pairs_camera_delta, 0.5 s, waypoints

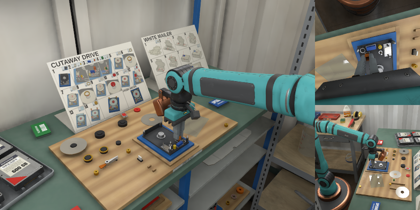R 77 110 967, -1 86 51, -72 34 -60, 11. Base. Camera 647, 1 -86 -51

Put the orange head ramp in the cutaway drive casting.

position x=-1 y=+4 z=+2 rotation rx=+0.0 ry=-0.3 rz=-0.2 grip=-4 | base forward=+0 left=+0 turn_left=+0.0
